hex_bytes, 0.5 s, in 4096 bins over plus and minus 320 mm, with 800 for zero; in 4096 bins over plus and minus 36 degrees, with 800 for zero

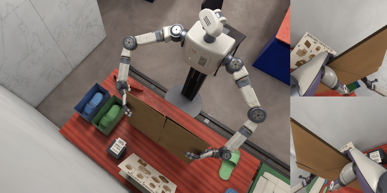R -74 1367 501, 85 2 -52, -52 -6 -85, 96, tips 15 -11 123, 21 104 125, 4 106 125, -13 107 121, -28 104 103. L 298 1364 235, -77 2 64, 64 6 77, 96, tips 15 10 123, 21 -106 124, 4 -106 126, -13 -107 122, -28 -104 102. Base. Camera 1718, -1 92 40, 100 1 0

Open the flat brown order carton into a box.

82580C85F8008008000008008008008008008008008008008008008008008008008217F58618008008000007FF807800800800800800800800800800800800800800800800800
